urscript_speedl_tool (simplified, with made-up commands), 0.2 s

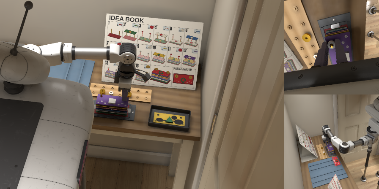R 26 1353 1398, 0 100 0, -9 0 -100, 17. Base. Camera 1434, 5 69 72, 100 -7 0

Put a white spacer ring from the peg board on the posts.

speedl(in_tool([0.000, 0.000, 0.000, 0.00, 0.00, 0.00]), a=5)
rq_move(231)
set_base([0.000, 0.000, 0.00])
